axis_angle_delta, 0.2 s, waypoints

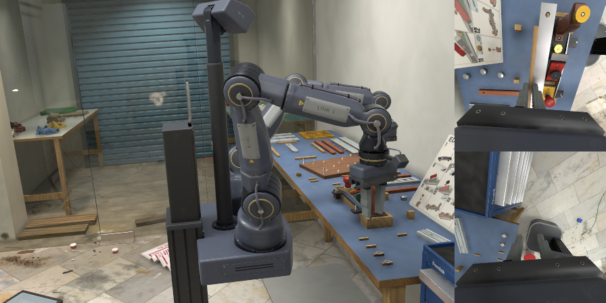R 299 -396 1088, 0 0 -100, -94 -34 -1, 30. L 583 155 1046, 1 0 -100, -100 1 -1, 7. Base. Camera -147 -1337 1499, 10 97 -24, 99 -12 -6

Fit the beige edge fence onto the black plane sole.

right position: 0.0 0.0 0.0
left position: -6.1 1.1 1.1; rotation: -0.28 0.96 0.10 0.4; gripper: 0.0
base: 0.0 0.0 0.0
